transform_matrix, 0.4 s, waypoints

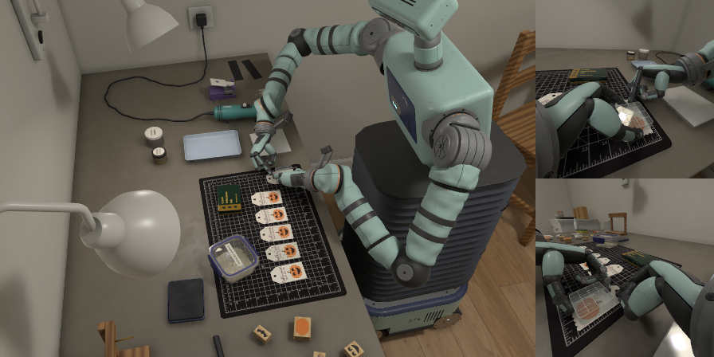R 479 -54 11, -27 68 -68, 88 47 12, 0, tips 18 37 68, 15 40 104, 5 36 62. L 439 -27 17, 1 -76 -65, -100 -1 0, 30, tips 13 -9 105, 13 -67 105, 5 -37 60. Camera 698 953 1055, -14 -68 -72, -98 21 0
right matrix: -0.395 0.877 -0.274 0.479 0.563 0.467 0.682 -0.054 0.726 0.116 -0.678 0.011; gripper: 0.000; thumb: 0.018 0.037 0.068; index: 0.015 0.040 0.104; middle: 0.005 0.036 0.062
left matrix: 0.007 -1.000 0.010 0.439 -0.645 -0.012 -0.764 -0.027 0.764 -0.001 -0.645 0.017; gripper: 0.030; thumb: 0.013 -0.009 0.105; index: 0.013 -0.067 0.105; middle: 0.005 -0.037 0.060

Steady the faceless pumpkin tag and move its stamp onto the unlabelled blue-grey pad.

right matrix: -0.401 0.873 -0.278 0.478 0.562 0.474 0.678 -0.054 0.723 0.115 -0.681 0.010; thumb: 0.018 0.038 0.068; index: 0.014 0.040 0.105
left matrix: -0.002 -1.000 0.005 0.440 -0.646 -0.002 -0.764 -0.028 0.764 -0.005 -0.646 0.037; gripper: 0.015; thumb: 0.014 -0.030 0.102; index: 0.015 -0.046 0.101; middle: 0.005 -0.037 0.057
